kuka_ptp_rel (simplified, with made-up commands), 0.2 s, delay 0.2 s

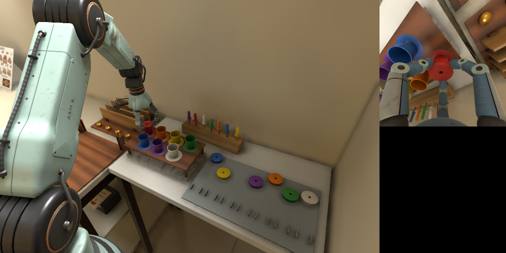R joints -36 36 90 -9 49 11, 435 309 115, 1 -5 -100, 86 52 -2, 42, tips 0 -29 145, 20 12 144, -30 18 146. Torso joints 275. Base. Camera 11 -340 644, 59 55 -60, 65 -76 -5

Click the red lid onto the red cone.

PTP_REL {A1 -0.05, A2 -0.66, A3 0.06, A4 0.07, A5 0.56, A6 -0.07}
GRIP(38.8)
SET_thumb({thumb_x 0.0, thumb_y -17.1, thumb_z 6.2})
SET_index({index_x 17.6, index_y 11.2, index_z 9.3})
SET_middle({middle_x -24.0, middle_y 14.7, middle_z 10.5})
